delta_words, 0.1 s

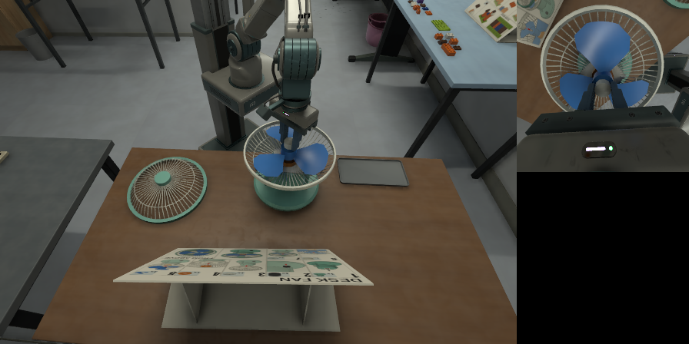R 67 472 458, -1 100 1, -71 -1 71, 28. Base. Camera 1430, -3 79 61, 100 3 0

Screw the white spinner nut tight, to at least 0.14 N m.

R right 0 cw 7 close 3 B500500500
